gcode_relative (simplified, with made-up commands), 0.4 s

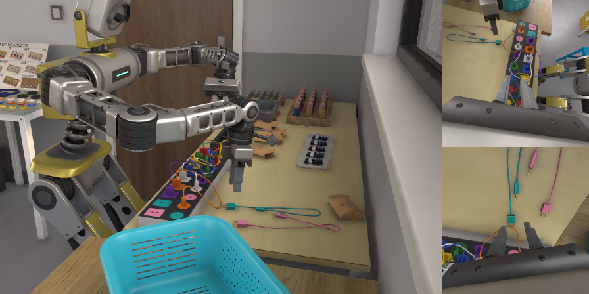R 489 -141 830, -9 -3 -100, 41 -91 -1, 37. L 377 111 949, -2 -67 -74, -100 3 0, 22. Base. Camera 699 -1176 1320, -22 91 -34, 97 23 0

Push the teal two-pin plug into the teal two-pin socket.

T1 G91 G1 X10.4 Y12.6 Z-4.9 A-2.5 B5.3 C-9.1 S37.0
